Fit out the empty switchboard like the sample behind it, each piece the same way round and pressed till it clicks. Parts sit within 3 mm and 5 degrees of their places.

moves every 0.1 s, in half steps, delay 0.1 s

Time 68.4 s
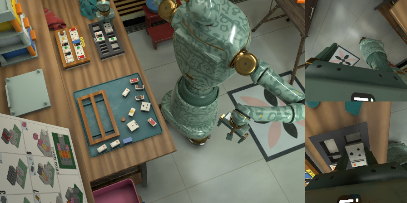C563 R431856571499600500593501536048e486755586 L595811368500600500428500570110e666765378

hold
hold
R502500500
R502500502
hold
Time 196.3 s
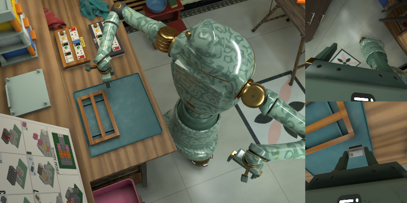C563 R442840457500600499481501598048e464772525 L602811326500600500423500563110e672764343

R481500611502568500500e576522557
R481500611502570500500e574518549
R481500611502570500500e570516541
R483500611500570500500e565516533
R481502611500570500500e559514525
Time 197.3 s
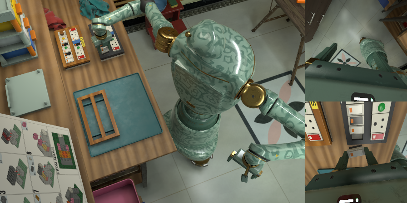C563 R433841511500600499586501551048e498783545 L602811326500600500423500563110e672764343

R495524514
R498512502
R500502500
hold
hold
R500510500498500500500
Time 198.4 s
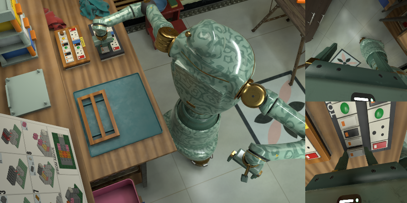C563 R432851519500600498593501537048e499787545 L602811326500600500423500563110e672764343

hold
hold
R500510500
R500522500e504518496
R500528500
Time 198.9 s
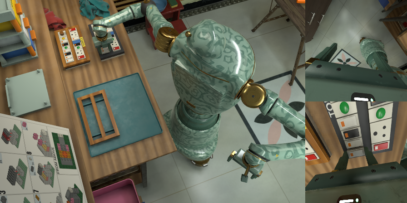C563 R431853519500600499593501537048e499788545 L603811326500600500423500563110e672764343

R500530500
R500528500
R500524500
R502512500
R502500500
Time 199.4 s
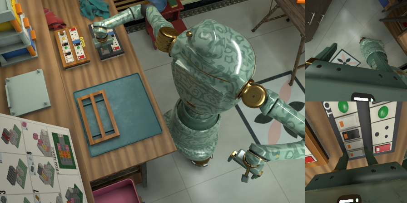C563 R431856519500600499593500537048e498790544 L603811326500600500423500563110e672764342

R502498500
hold
hold
R500498500
R500498500498500500510
R500498500498500500509
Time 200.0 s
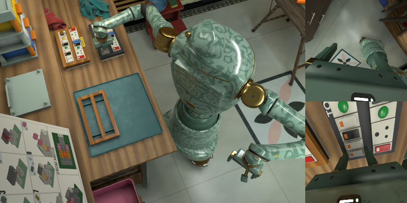C563 R431855519500600499593501537048e499789544 L602811326500600500423500563110e672764343

hold
hold
hold
hold
R500478498
R500458492
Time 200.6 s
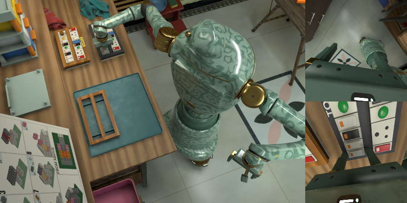C563 R432855519500600498593501536057e499789544 L603811326500600500423500563110e672764343

R498452464e486486499
R495456430e468494491
R490472401502502500500e449496482
R489488387502502500481e437502473
R489496381e427498465
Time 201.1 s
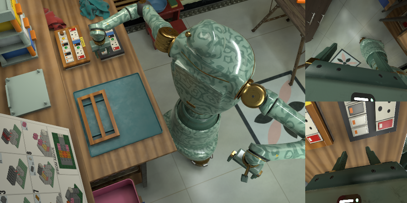C563 R430845502500600499593500536054e492786543 L603811326500600500423500563110e672764343

R489498381e420476460
R489498381e414456454
R489498381500500502500e410442444
R489498379e411438432
R491500380
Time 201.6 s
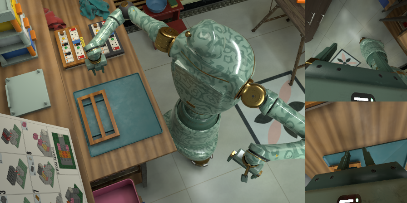C563 R427844470499600500593501536038e470778531 L602811326500600500423500563110e672764342

R491500380
R489500379
R489500379
R489504383
R490518403
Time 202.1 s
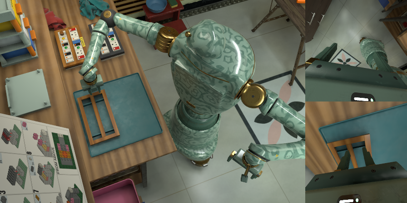C563 R425845437500600500593500536038e450766504 L602811326500600500423500563110e672764343

R493532432
R498532464
R499526488
hold
hold
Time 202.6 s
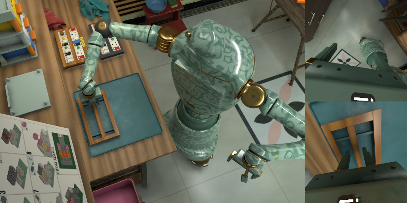C563 R424852425500600500594500535038e445767488 L602811326500600500423500563110e672764343

R500500502
hold
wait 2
R502514500500500496500
R502528498500502492500
R500528498500502494500
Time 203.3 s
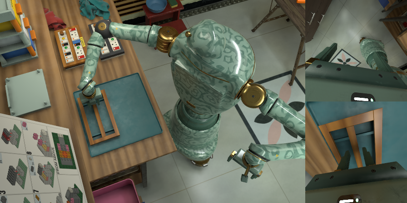C563 R424854425502600500594498535038e445767487 L603811326500600500423500563110e672764343

R500520500
hold
R500502500
R500500500
R500500500498500500474
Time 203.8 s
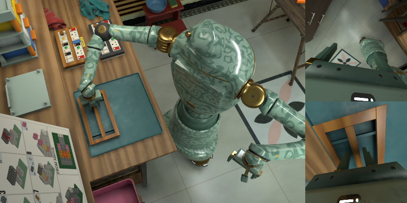C563 R424858425504600500594497535038e444769485 L603811326500600500423500563110e672764343

hold
hold
hold
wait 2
R502476502
R502452502
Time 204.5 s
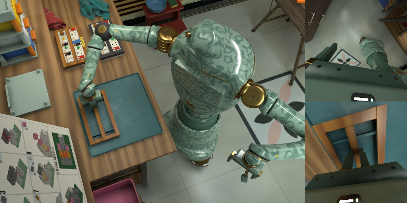C563 R424858425504600499594497535020e444769486 L602811326500600500423500563110e672764343

R502428506
R499414516
R500420546
R501440578
R502466602
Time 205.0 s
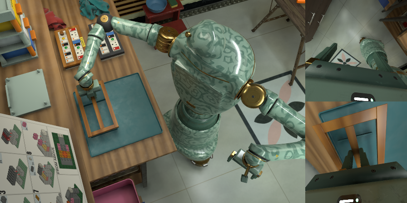C563 R424840429503600499594497535020e447764495 L602811326500600500423500563110e672764343

R501488612502500500500
R501498616
R501500616
R503502616
R501502616
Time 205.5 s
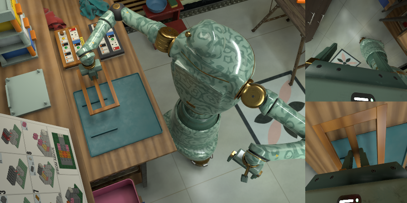C563 R424835461503600499594498535020e460771520 L602811326500600500423500563110e672764343

R501500618502500500500e569530563
R501500618e570530555
R501502616
R501502618
R501500618502500502500
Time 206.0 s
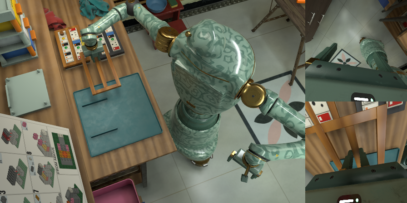C563 R424836492502600499593498536020e478778536 L603811326500600500423500563110e672764343

R501498618
R501500618e549498524
R501500618e539500518
R501500616e537494516
R501500616e526492511
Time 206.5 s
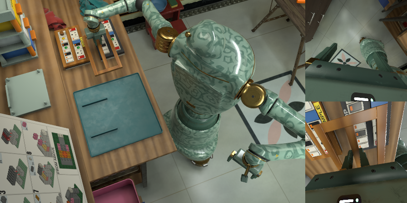C563 R424836523501600499593499536020e491778544 L602811326500600500423500563110e672764343

R501500618502500502500
R501500616
R501506614
R501516610
R500534582e486516493
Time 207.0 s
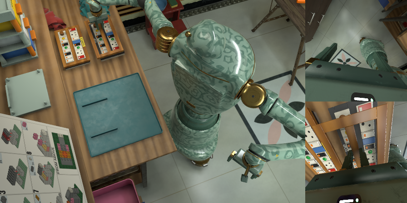C563 R424836551500600499593500536020e495775546 L603811326500600500423500563110e672764343

R500548550e488528491
R499544524
R502530508
R502514500
hold
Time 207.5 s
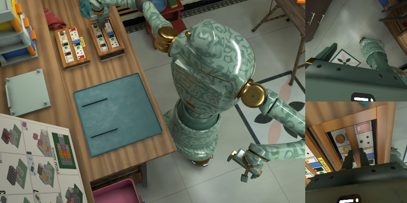C563 R424847563500600500593500536020e493780544 L602811326500600500423500563110e672764343

hold
R498514502498498500500
R496528502496498500500
R496526500
R500518498
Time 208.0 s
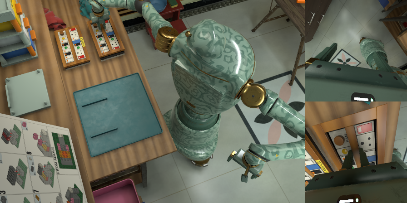C563 R423851563500600499593501536020e491782543 L602811326500600500423500563110e672764343

R502508498
R502504500
hold
hold
R500500500500500500510
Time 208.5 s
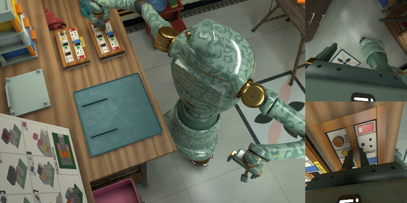C563 R423853563500600499593501536020e491783543 L602811326500600500423500563110e672764343

R500502500500500500504
hold
hold
R502490500
R502484496500500500476
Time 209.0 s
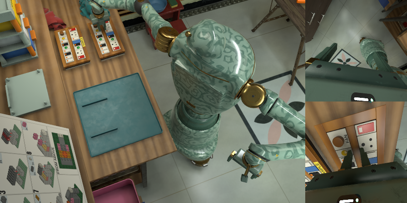C563 R423853563500600499593501536024e491783543 L603811326500600500423500563110e672764343

R509488478
R516496459e532504511
R520498449500500502500e538510512
R520498449e534506511
R518502459500500500500e522502507
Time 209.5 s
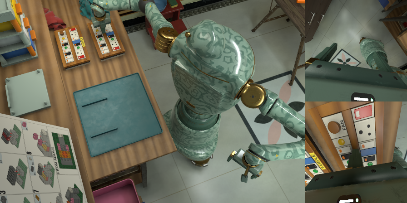C563 R426851554499600499593501537000e497783545 L602811326500600500423500563110e672765342

R513508473e512504503
R505512484e504506500
R500512494e498506498
R500506500e498506498
hold
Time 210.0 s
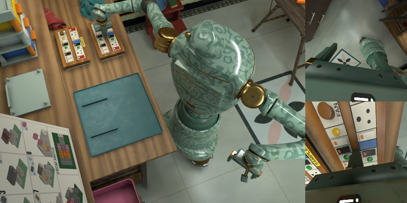C563 R429853549499600499593501536000e500784546 L602811326500600500423500563110e672765342

hold
hold
hold
hold
R500508500
R500514500
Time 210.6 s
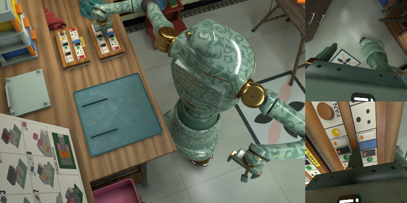C563 R429853549499600499593501536000e500785546 L603811326500600500423500563110e672764343

R500520500
R500526500
R500528500
hold
R500512500
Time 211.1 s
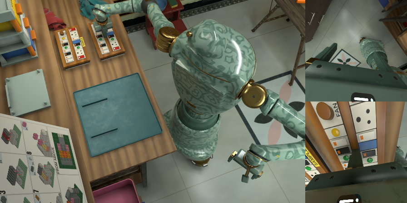C563 R429854549499600499593501536000e499785546 L603812326500600500423500563110e672764342

R500498500
R500494500
hold
hold
hold
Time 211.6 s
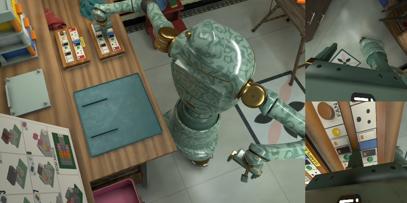C563 R429853549499600499593501537000e500784546 L603811326500600500423500563110e672764343

R500500500500500500540
hold
hold
hold
hold
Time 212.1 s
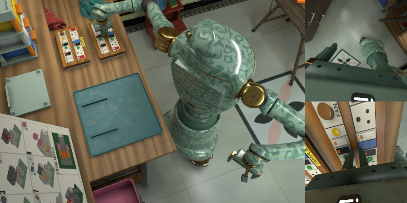C563 R429853549499600499593501536017e500784546 L603811326500600500423500563110e672764343

hold
hold
hold
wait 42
R500498500
R500480500
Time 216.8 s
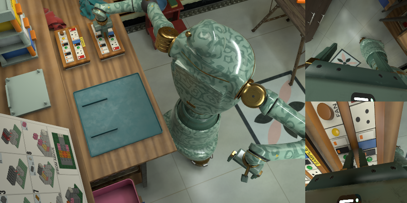C563 R429853549499600499593501536016e500784546 L603811326500600500423500563110e672764343

R500458498
R500430492e506472506
R505414482500498500500e508464508
R508418458500496500500e512468507
R511432434500492502500e514470507
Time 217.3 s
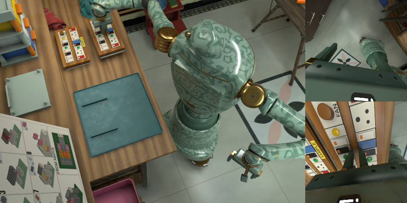C563 R429841547500600499593501537016e501778547 L602811326500600500423500563110e672764343

R516456413500490500500e506488502
R518474401500488500500
R521490395498488500500
R521492395498488502500
R521494395500488502500
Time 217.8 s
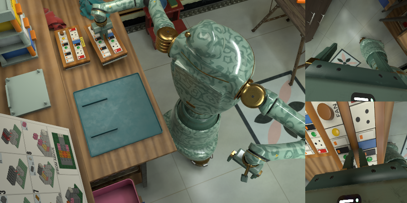C563 R433832524500600499589500545016e502775548 L602811326500600500423500563110e672765342

R520492397500488500500e468506491
R518492409498490500500e466508489
R515492425498490500500e468506489
R510494446
R507494466498496500500
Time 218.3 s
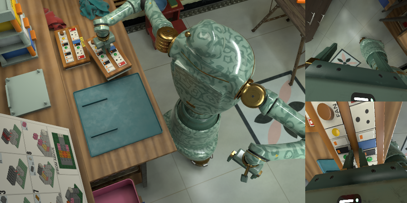C563 R438832500500600499584501554016e495777545 L602811326500600500423500563110e672764343

R503492482
R502492494
hold
hold
hold
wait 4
